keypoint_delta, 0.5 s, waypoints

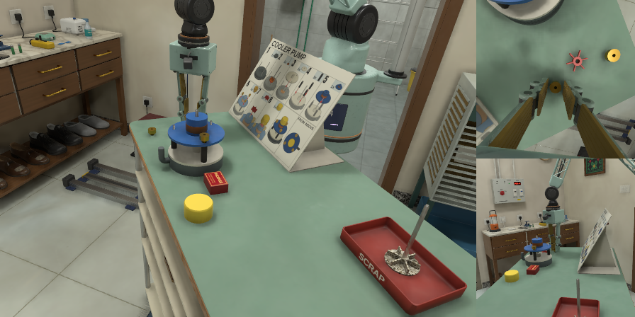R -110 465 1018, 0 100 -1, -97 0 23, 34. Camera 499, 4 50 86, 100 -8 0

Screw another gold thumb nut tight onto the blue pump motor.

R500500500467500508533500492
